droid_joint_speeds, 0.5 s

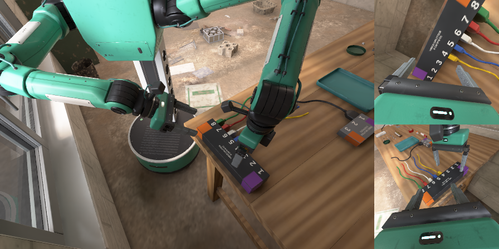R joints 89 -4 -95 82 -73 30 -21, 499 338 160, -9 83 -55, 99 11 0, 74. L joints -40 117 20 97 117 -62 -107, 543 500 91, 1 -13 -99, -86 51 -8, 109. Torso joints 607. Camera 852 408 603, -60 -15 -78, -13 99 -9

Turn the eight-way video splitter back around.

[0.00, 0.00, 0.00, 0.00, 0.00, 0.00, 0.00, 0.33, -0.13, 0.16, 0.07, -0.01, -0.15, 0.02, -0.35, 0.01, 0.000]
